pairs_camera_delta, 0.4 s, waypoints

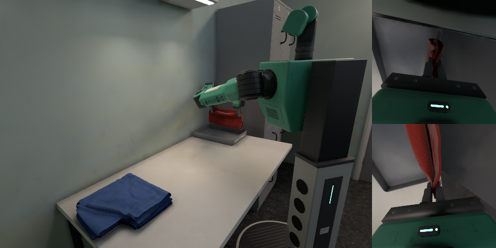R 415 -74 1528, 18 88 45, 60 -45 66, 9. L 224 -112 1674, 18 87 46, 60 -46 65, 9. Base. Camera 572, -4 -96 -29

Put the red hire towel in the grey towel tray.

R: position x=+6 y=+29 z=+17 rotation rx=+0.0 ry=+0.5 rz=+0.1 grip=-4 | L: position x=+6 y=+29 z=+18 rotation rx=+0.2 ry=+0.2 rz=+0.1 grip=-4 | base forward=+0 left=+0 turn_left=+0.0
